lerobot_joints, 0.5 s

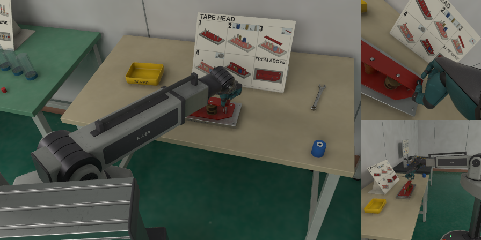R joints 48 82 90 20 -50 -33, 534 -444 89, -1 2 -100, 92 -39 -2, 5, tips 18 30 105, 18 65 105, 7 36 85, -9 31 78, -18 32 70. Torso joints 693. Base. Camera -508 -346 1058, 70 6 -71, -1 -100 -10
{"j1.pos": 47.8, "j2.pos": 81.8, "j3.pos": 89.6, "j4.pos": 19.5, "j5.pos": -50.2, "j6.pos": -32.6, "grip.pos": 6, "thumb_x.pos": 18.0, "thumb_y.pos": 30.0, "thumb_z.pos": 104.5, "index_x.pos": 18.1, "index_y.pos": 65.1, "index_z.pos": 105.1, "middle_x.pos": 6.5, "middle_y.pos": 35.6, "middle_z.pos": 84.9, "ring_x.pos": -9.0, "ring_y.pos": 31.5, "ring_z.pos": 77.9, "little_x.pos": -18.4, "little_y.pos": 32.2, "little_z.pos": 69.6, "t1.pos": 692.5, "forward.pos": 0.0, "left.pos": 0.0, "turn_left.pos": 0.0}

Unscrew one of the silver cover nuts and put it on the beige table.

{"j1.pos": 36.4, "j2.pos": 81.8, "j3.pos": 90.8, "j4.pos": -30.2, "j5.pos": -58.8, "j6.pos": 56.7, "grip.pos": 6, "thumb_x.pos": 18.0, "thumb_y.pos": 30.3, "thumb_z.pos": 104.7, "index_x.pos": 17.9, "index_y.pos": 65.2, "index_z.pos": 105.4, "middle_x.pos": 6.5, "middle_y.pos": 36.2, "middle_z.pos": 86.5, "ring_x.pos": -8.6, "ring_y.pos": 31.0, "ring_z.pos": 76.7, "little_x.pos": -18.2, "little_y.pos": 32.4, "little_z.pos": 70.1, "t1.pos": 692.6, "forward.pos": 0.0, "left.pos": 0.0, "turn_left.pos": 0.0}
